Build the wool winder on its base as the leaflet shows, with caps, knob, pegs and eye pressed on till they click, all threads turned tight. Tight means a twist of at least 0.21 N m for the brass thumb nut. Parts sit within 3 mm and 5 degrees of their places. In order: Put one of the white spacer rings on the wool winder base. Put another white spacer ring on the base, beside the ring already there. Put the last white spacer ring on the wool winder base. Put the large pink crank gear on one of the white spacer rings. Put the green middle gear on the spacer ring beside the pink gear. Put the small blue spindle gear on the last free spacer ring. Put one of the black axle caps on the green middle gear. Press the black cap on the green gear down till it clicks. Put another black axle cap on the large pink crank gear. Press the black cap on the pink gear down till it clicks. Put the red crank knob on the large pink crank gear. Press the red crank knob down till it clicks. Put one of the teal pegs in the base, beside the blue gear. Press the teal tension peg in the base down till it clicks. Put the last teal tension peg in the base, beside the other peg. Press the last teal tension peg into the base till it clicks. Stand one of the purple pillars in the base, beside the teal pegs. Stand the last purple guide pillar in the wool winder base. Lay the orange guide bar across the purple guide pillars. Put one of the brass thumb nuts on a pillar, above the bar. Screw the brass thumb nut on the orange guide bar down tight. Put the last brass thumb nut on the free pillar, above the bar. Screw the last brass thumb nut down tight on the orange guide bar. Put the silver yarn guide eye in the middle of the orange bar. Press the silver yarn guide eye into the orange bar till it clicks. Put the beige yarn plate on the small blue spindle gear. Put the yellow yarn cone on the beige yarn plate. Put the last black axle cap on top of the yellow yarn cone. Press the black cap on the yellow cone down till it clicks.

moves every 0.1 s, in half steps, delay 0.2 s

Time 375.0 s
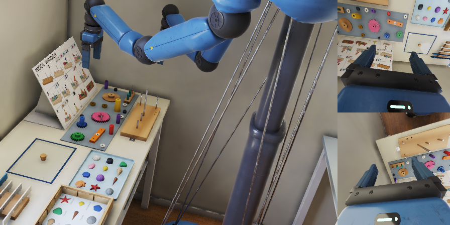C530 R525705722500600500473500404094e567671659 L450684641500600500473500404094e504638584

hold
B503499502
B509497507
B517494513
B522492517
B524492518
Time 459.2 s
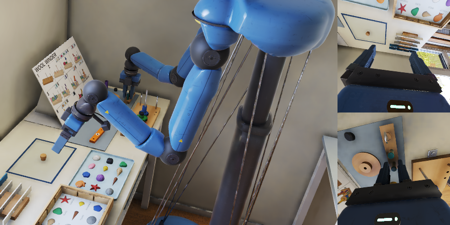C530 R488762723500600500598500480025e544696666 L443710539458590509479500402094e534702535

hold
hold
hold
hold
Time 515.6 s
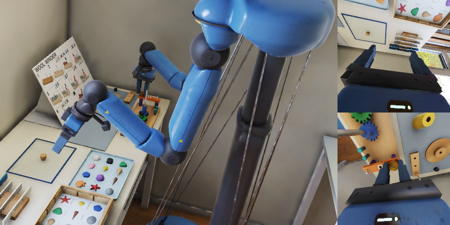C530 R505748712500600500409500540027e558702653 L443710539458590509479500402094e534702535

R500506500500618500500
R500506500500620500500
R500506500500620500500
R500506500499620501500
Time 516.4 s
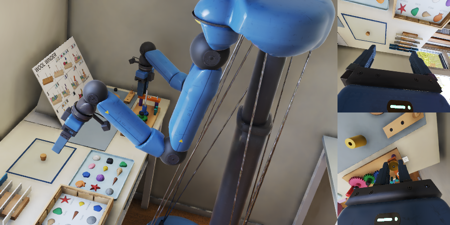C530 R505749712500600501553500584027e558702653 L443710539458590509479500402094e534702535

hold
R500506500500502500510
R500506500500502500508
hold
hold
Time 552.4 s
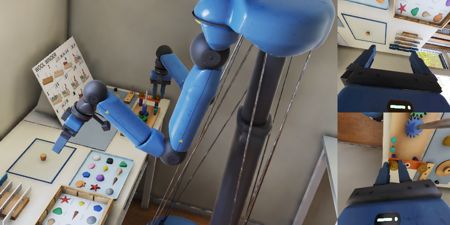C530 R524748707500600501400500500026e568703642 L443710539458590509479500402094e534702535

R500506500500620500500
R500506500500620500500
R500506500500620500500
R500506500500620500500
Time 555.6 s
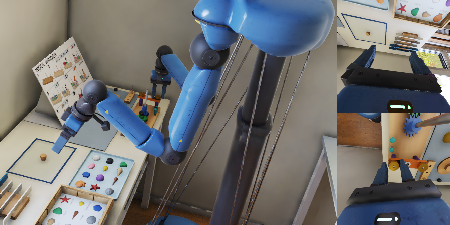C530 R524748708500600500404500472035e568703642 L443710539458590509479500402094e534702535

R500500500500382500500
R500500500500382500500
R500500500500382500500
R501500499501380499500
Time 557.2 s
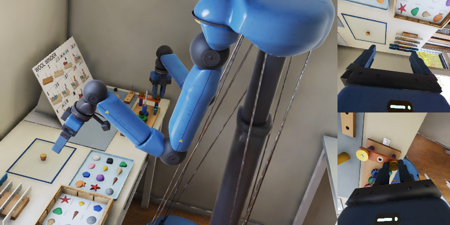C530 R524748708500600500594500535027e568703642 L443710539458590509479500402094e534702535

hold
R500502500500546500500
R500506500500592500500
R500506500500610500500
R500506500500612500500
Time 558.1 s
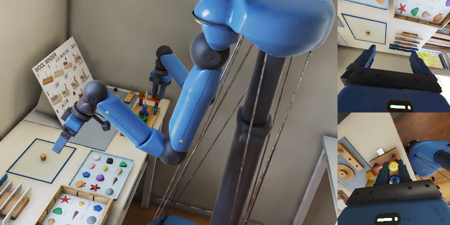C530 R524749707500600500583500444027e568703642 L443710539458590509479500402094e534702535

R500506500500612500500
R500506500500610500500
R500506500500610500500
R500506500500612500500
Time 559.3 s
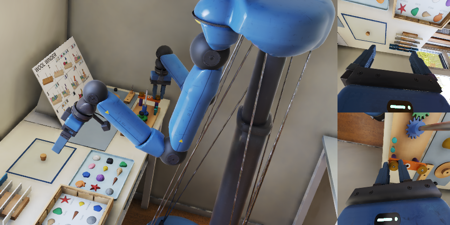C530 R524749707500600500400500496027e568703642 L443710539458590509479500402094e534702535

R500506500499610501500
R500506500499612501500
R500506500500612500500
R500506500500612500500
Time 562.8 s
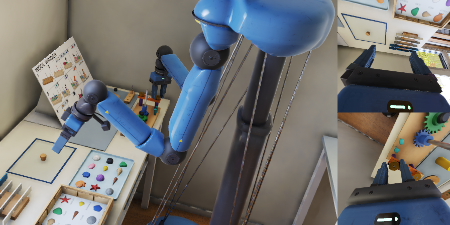C530 R524749708500600500425500433035e568703642 L443710539458590509479500402094e534702535

R500500500500382500500
R500498500501382499500
R500498500501382499500
R500500500500382500500
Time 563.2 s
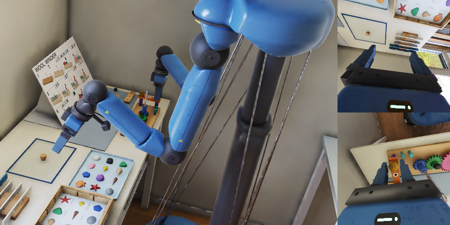C530 R524749707500600500494500400035e568703642 L443710539458590509479500402094e534702535

R500500500500382500500
R500500500500382500500
R500500500501382499500
R500500500501382499500
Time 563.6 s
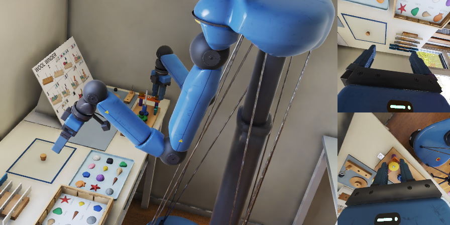C530 R524749707500600500575500433035e568703642 L443710539458590509479500402094e534702535

R500500500500382500500
R500500500500408500465
R500498500500456500500
hold
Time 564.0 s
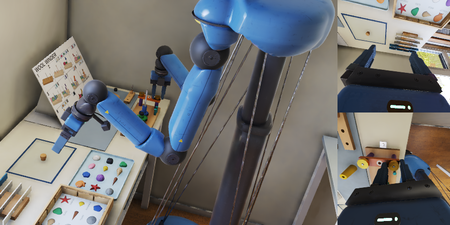C530 R524749707500600500599500517035e568703642 L443710539458590509479500402094e534702535

hold
R500500500
hold
hold
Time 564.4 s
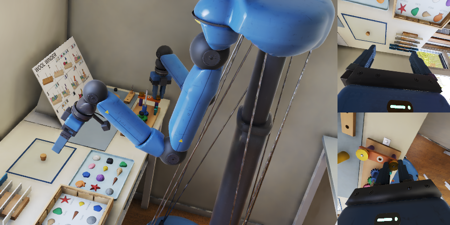C530 R524749707500600500593500536026e568703642 L443710539458590509479500402094e534702535

hold
R500502500500550500500
R500506500500600500500
R500506500500616500500
R500506500500618500500
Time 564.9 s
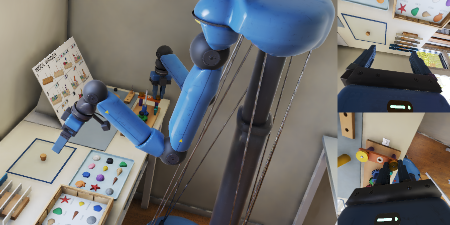C530 R524749707500600500599500511025e568703642 L443710539458590509479500402094e534702535

R500506500500620500500
R500506500500620500500
R500506500500620500500
R500506500501620501500
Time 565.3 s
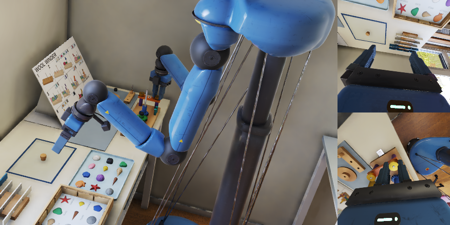C530 R524749707500600500578500438025e568703642 L443710539458590509479500402094e534702535

R500506500501618501500
R500506500499618501500
R500506500499620501500
R500506500500620500500
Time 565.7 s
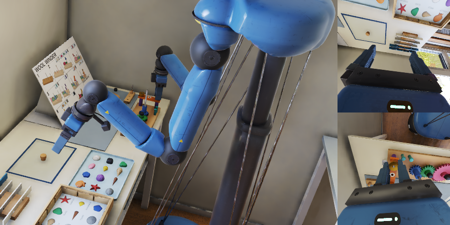C530 R524749707500600501500501400025e568703642 L443710539458590509479500402094e534702535

R500506500500620500500
R500506500500618500500
R500506500500620500500
R500506500499620501500
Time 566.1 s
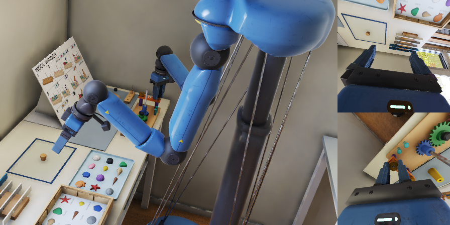C530 R524749707500600500422500438025e568703642 L443710539458590509479500402094e534702535

R500506500499620501500
R500506500500620500500
R500506500500618500500
R500506500500618500500
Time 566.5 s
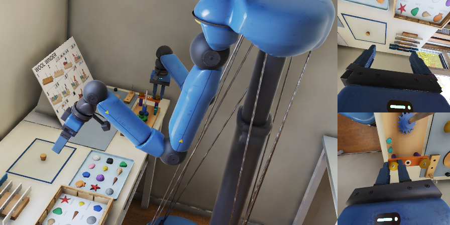C530 R524749707500600500403500523025e568703642 L443710539458590509479500402094e534702535

R500506500500620500500
R500506500500620500500
R500506500501620501500
R500506500501620501500
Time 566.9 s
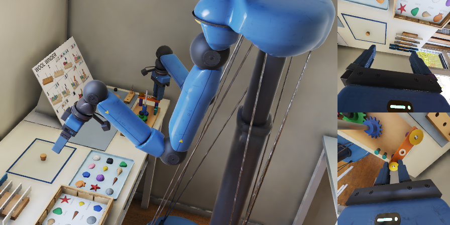C530 R524749707500600500457500590025e568703642 L443710539458590509479500402094e534702535

R500506500500620500500
R500506500500610500500
R500506500500570500500
hold
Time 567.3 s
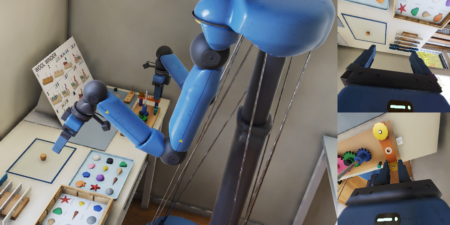C530 R524749707500600500544500590025e568703642 L443710539458590509479500402094e534702535

hold
hold
R500506500500500500510
hold
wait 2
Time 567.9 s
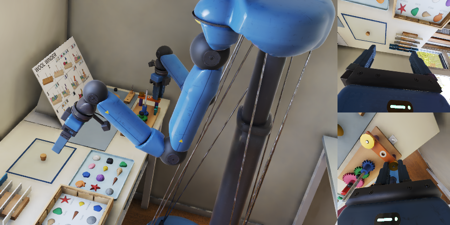C530 R524749707500600500569500572025e568703642 L443710539458590509479500402094e534702535

hold
hold
R501498499500476500500
R501498499500432500500
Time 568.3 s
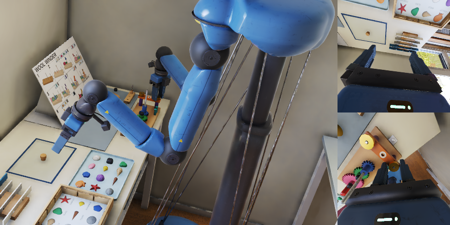C530 R524750708500600500569500572035e568703642 L443710539458591509479500402094e534702535

R500498500500400500500
R500498500500390500500
R500498500500390500500
R500498500500390500500
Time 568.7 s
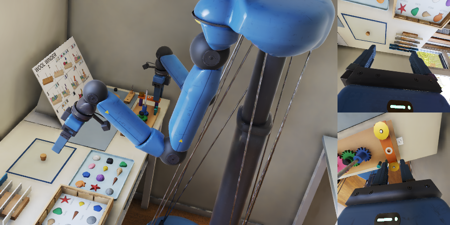C530 R524749707500600500521500598035e568703642 L443710539458590509479500402094e534702535

R500498500500390500500
R500498500500390500500
R500498500500390500500
R500498500500390500500
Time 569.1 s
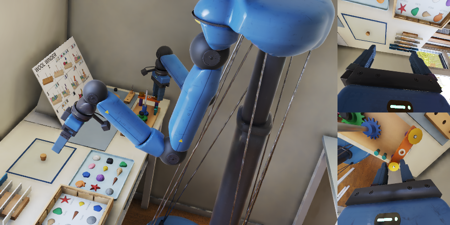C530 R524749707500600500441500581035e568703642 L443710539458590509479500402094e534702535

R501500501501390499500
R501500501501390499500
R500500500500390500500
R500500500499388499500
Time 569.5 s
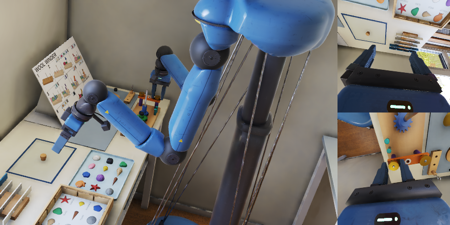C530 R524749708500600501401500510035e568703642 L443710539458590509479500402094e534702535

R500500500500388500500
R500498500500390500500
R501498499500390500500
R500500500501390499500
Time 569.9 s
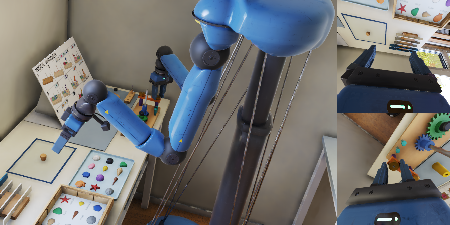C530 R524749708500600500426500433035e568703642 L443710539458590509479500402094e534702535

R500500500501390499500
R500500500500390500500
R500500500500390500500
R500500500500390500500
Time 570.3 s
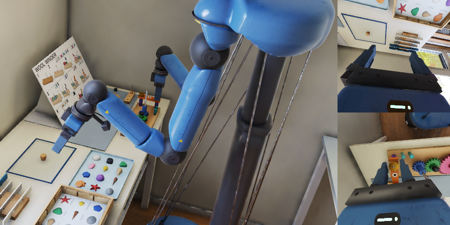C530 R524749707500600500501500400035e568703642 L443710539458590509479500402094e534702535

R500500500500414500465
R500500500500458500500
hold
hold
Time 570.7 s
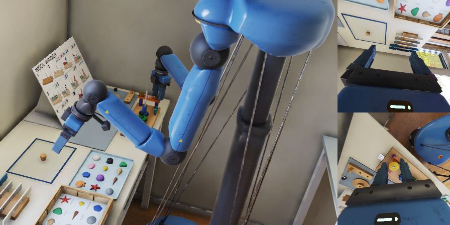C530 R524749708500600500564500424035e568703642 L443710539458590509479500402094e534702535

hold
hold
hold
hold
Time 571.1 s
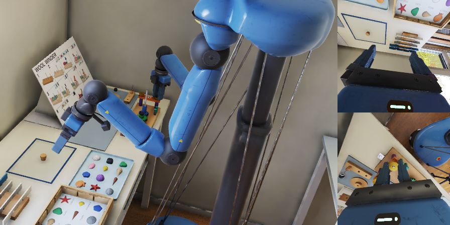C530 R524749707500600500565500424025e568703642 L443710539458590509479500402094e534702535

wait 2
R500502500500550500500
R500506500500600500500
R500506500500616500500
R500506500500618500500
R500506500500618500500
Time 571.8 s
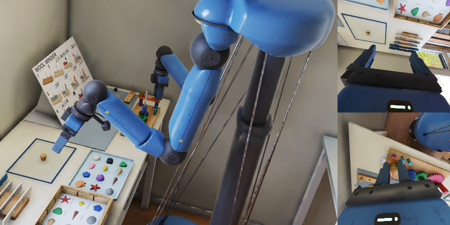C530 R524749707500600500523500403025e568703642 L443710539458590509479500402094e534702535

R500506500500618500500
R500506500500618500500
R500506500500620500500
R500506500499622501500
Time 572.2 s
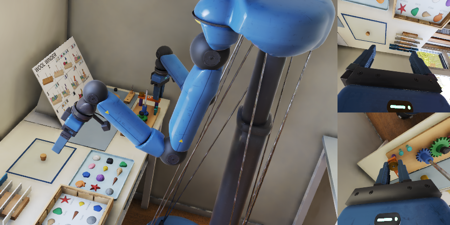C530 R524749707500600500440500420025e568703642 L443710539458590509479500402094e534702535

R500506500499622501500
R501506499500622500500
R501504499500622500500
R501502499499620501500
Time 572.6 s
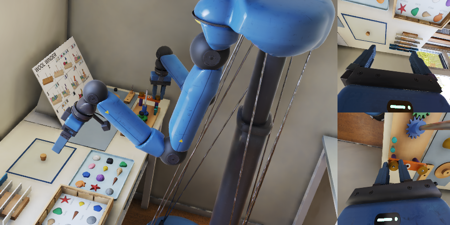C530 R524749708500600500400500496028e568703642 L443710539458590509479500402094e534702535

R500502500499620501500
R500502500500620500500
R500500500500612500500
R500500500500570500500
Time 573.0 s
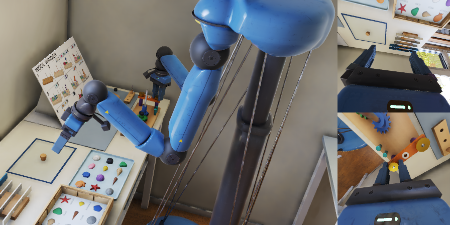C530 R524750707500600500435500576027e568703642 L443710539458590509479500402094e534702535

R500500500500528500500
hold
hold
R500500500500502500510
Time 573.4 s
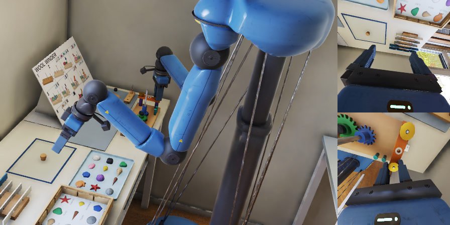C530 R524750707500600500471500596027e568703642 L443710539458590509479500402094e534702535

hold
hold
hold
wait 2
R500494500
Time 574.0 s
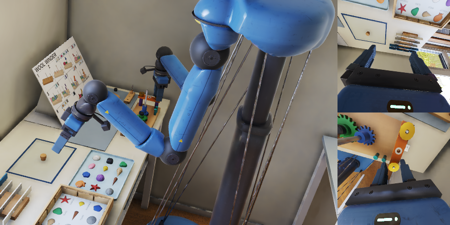C530 R524750707500600500472500596037e568703642 L443710539458590509479500402094e534702535

R500472500500498500500
R495450506500494500495
R471450531500476500500
R445464556500456500490
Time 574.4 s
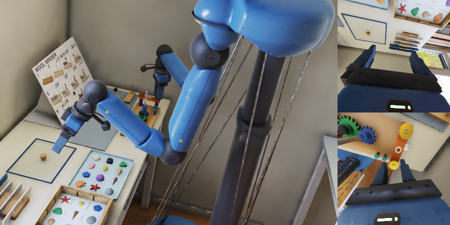C530 R524746708500600500471500596037e568703642 L443710539458590509479500402094e534702535

R430484569500440500500
R426498574500430500492
R429506573500424500500
R432512570500424500500
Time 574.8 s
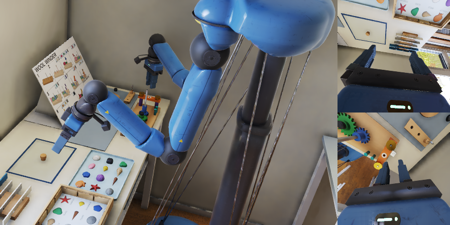C530 R512740720500600500439500579025e559702655 L443710539458590509479500402094e534702535

R430522569501430501500
R435532565501440501500
R456540544501460501500
R478542523501480501500
